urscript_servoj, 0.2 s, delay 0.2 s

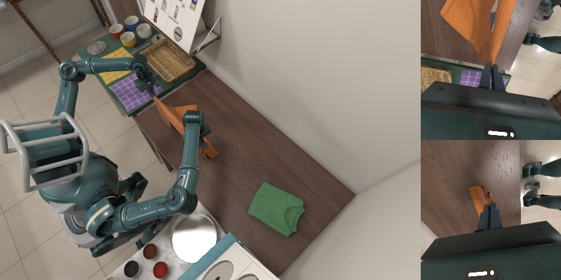R joints 123 35 -110 84 -63 94 -43, 498 -192 205, -1 0 -100, -100 4 1, 3. L joints 127 31 -117 80 -59 91 -51, 512 193 206, -1 0 -100, -100 3 1, 5. Torso joints 251. Base. Camera 246 -623 1143, 28 39 -88, 74 -67 -5
servoj([2.1528, 0.6087, -1.9155, 1.4628, -1.1002, 1.6367, -0.7445]) # right
rq_move(247) # right
servoj([2.2139, 0.5463, -2.0490, 1.3882, -1.0229, 1.5804, -0.8944]) # left
rq_move(244) # left
set_torso([0.251])
set_base([0.000, 0.000, 0.0000])

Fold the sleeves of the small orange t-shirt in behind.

servoj([2.2145, 0.6149, -1.8784, 1.4641, -1.0590, 1.7166, -0.7262]) # right
rq_move(255) # right
servoj([2.2771, 0.5569, -2.0152, 1.3910, -0.9911, 1.6613, -0.8809]) # left
rq_move(239) # left
set_base([0.000, 0.000, 0.0001])
